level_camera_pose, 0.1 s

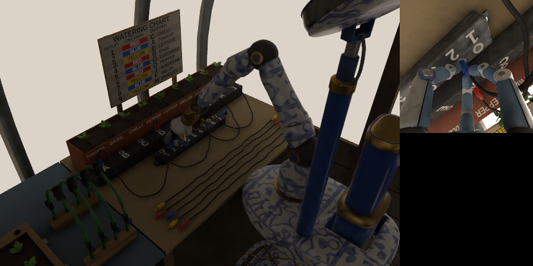R -140 971 1187, -51 84 18, -80 -54 26, 11, tips 0 -18 146, 10 7 143, -8 7 142. Base. Camera 1037, -1 62 79, 100 1 0
R465743547449584518420446526011t500500500i500500500m500500500 B500500500

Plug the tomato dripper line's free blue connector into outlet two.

R464745547450585517419447526000i491494496m506496499
